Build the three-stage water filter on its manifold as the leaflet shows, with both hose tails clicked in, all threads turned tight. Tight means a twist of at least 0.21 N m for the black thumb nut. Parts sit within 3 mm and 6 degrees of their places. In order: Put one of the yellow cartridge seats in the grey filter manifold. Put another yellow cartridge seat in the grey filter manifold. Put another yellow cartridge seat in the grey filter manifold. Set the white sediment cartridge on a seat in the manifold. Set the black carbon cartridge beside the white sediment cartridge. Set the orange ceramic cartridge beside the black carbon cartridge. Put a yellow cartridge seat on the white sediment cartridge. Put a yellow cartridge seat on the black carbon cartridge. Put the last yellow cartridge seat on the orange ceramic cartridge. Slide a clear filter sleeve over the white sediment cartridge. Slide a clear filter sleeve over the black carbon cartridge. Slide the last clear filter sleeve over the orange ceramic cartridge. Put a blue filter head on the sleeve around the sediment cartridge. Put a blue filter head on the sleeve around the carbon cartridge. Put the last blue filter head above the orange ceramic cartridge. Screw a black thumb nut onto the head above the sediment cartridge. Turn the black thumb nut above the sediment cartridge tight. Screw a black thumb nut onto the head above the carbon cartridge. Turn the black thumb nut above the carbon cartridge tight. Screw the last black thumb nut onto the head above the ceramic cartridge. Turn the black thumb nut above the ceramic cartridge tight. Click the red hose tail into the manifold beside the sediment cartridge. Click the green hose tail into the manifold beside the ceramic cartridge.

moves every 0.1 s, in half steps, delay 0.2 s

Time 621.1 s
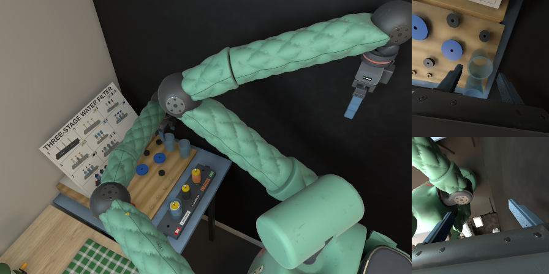C550 R595637392500600499552501586110e484632396 L451767477500600500547500588070e428698353

L500514498
L500532498
L501544496
L499542496
L501534496
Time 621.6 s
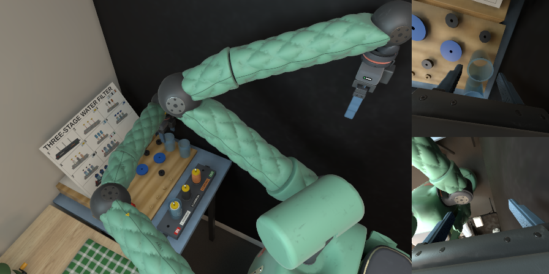C550 R595637392500600499552501586110e484632396 L451771477500600500547500588070e428701353

L500520498
L500506498
hold
hold
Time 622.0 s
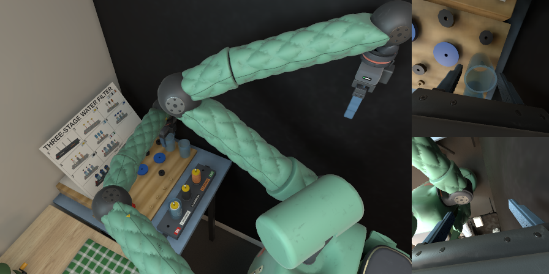C550 R595637392500600499552501586110e484632396 L451778477500600500547500588070e428704353

L501496496
hold
hold
L500496498500500500482
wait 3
